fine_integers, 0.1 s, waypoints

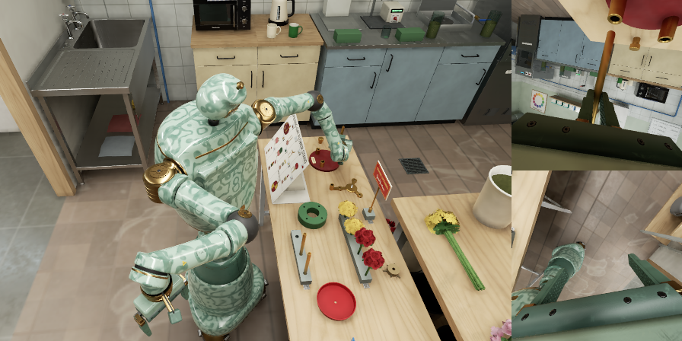R 332 -485 1242, 0 0 -100, 0 -100 0, 110. L 182 757 978, -41 87 -26, -91 -42 1, 13. Base. Camera 736 -646 2118, -45 56 -70, 77 64 2
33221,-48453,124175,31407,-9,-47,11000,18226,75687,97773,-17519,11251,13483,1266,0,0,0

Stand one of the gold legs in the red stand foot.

33210,-48461,124133,31408,-2,-4,11000,18155,75574,96712,-17704,11278,13392,0,-40,70,5
